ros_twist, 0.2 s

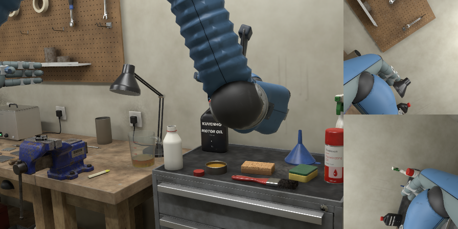R 633 -517 369, 62 78 5, 74 -56 -38, 154, tips 26 -17 196, 37 167 199, 7 168 200, -22 168 194. L 688 362 414, 40 -92 -1, -92 -40 3, 154, tips 26 17 196, 37 -167 199, 7 -168 200, -22 -169 194. Camera -217 -908 490, 81 55 -19, 55 -83 -6

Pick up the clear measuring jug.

right_twist: {linear: {x: 0.003, y: 0.001, z: -0.087}, angular: {x: 0.00, y: 0.00, z: 0.00}}
right_gripper: {position: 0.154}
right_thumb: {thumb_x: 0.000, thumb_y: 0.000, thumb_z: 0.000}
right_index: {index_x: 0.000, index_y: 0.000, index_z: 0.000}
right_middle: {middle_x: 0.000, middle_y: 0.000, middle_z: 0.000}
right_ring: {ring_x: 0.000, ring_y: 0.000, ring_z: 0.000}
left_twist: {linear: {x: 0.002, y: 0.000, z: -0.087}, angular: {x: 0.00, y: 0.00, z: 0.00}}
left_gripper: {position: 0.154}
left_thumb: {thumb_x: 0.000, thumb_y: 0.000, thumb_z: 0.000}
left_index: {index_x: 0.000, index_y: 0.000, index_z: 0.000}
left_middle: {middle_x: 0.000, middle_y: 0.000, middle_z: 0.000}
left_ring: {ring_x: 0.000, ring_y: 0.000, ring_z: 0.000}
